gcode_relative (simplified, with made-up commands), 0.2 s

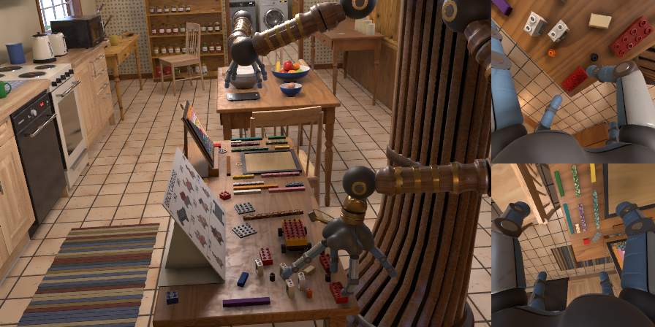R 259 -852 1074, 0 0 -100, 98 18 0, 195, tips 0 -110 179, 109 0 179, 0 109 179, -109 0 179. L 534 346 815, 13 -4 -99, -29 -96 0, 77, tips 0 48 179, 146 0 158, 0 -48 179, -146 0 157. Base. Camera 1150 1199 1598, -36 -85 -39, -91 41 -4

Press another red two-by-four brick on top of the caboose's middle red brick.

T2 G91 G1 X0.0 Y0.7 Z-15.4 A0.1 B0.1 C-0.5 S76.4
